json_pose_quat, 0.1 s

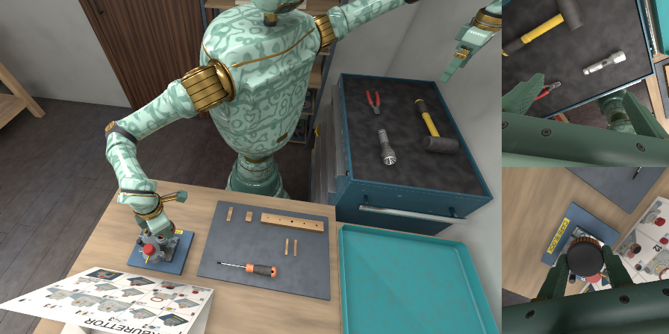R 169 -521 184, 1 1 -100, 100 -10 1, 46. L 458 361 476, 0 0 -100, 0 -100 0, 110. Base. Camera 554 -514 867, -45 39 -80, 66 75 0
{"right": {"position": [0.169, -0.521, 0.184], "rotation": [0.001, 0.741, 0.671, 0.008], "gripper": 0.046}, "left": {"position": [0.458, 0.361, 0.476], "rotation": [0.001, 1.000, 0.001, 0.001], "gripper": 0.110}, "base": [0.000, 0.000, 0.000]}

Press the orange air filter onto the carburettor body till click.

{"right": {"position": [0.140, -0.544, 0.166], "rotation": [-0.001, 0.741, 0.671, 0.003], "gripper": 0.044}}
